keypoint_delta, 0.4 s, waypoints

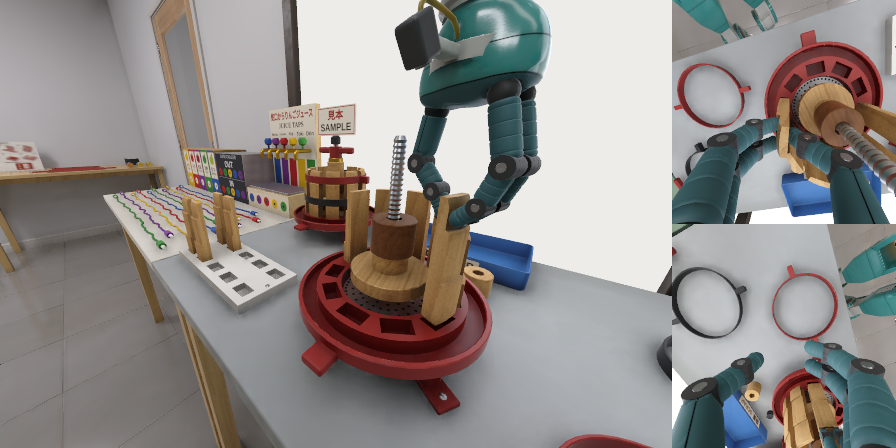R 254 38 90, 0 100 0, -88 0 -48, 44, tips 0 -31 145, 12 30 146, -12 30 147. L 112 56 204, 2 100 -4, -51 4 86, 4, tips 0 10 144, 12 -12 146, -12 -11 146. Base. Head 27 20. Camera 252, 0 34 94, 100 0 0

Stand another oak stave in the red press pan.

R500500500504500503496500499t500499500i500501500m500500500 L499510501502499494498500502t500470481i500526486m500525487 B500500500
